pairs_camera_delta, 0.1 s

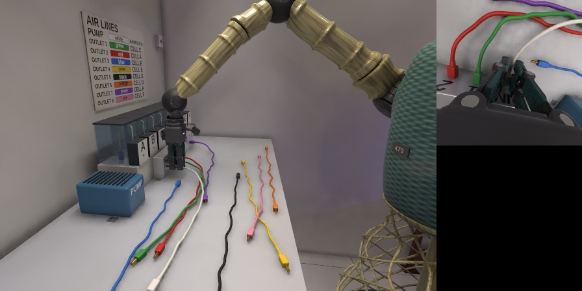R -151 69 904, 0 96 29, -16 28 -95, 13. Base. Camera 379, 1 -96 -29

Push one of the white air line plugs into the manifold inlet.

position x=-5 y=+0 z=+1 rotation rx=+0.0 ry=+0.0 rz=+0.1 grip=-13
